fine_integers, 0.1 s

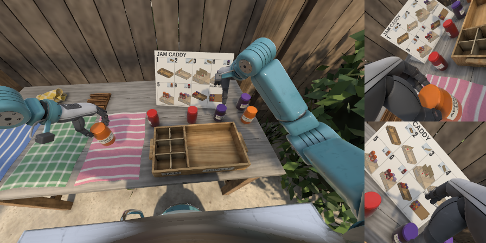R 544 -200 1033, 0 0 -100, 100 0 0, 96, tips 15 -12 123, 21 106 124, 4 106 125. L 420 275 1003, 0 0 -100, -82 57 0, 43, tips 14 -16 125, 21 -74 126, 4 -73 126. Base. Camera 128 -6 1396, 60 -5 -80, -8 -100 0
54424,-19980,103289,22204,22221,-12,9600,1502,-1200,12308,2122,10562,12426,404,10631,12533,42028,27458,100297,-14528,27831,11,4294,1413,-1579,12455,2130,-7401,12565,364,-7344,12552,0,0,0

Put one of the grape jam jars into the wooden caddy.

54471,-20065,103180,22108,22317,-9,9600,1501,-949,12358,2122,10311,12476,403,10381,12534,42026,27416,100404,-14522,27830,19,2826,1726,-5188,11448,2033,-5017,11925,423,-5986,12143,0,0,0
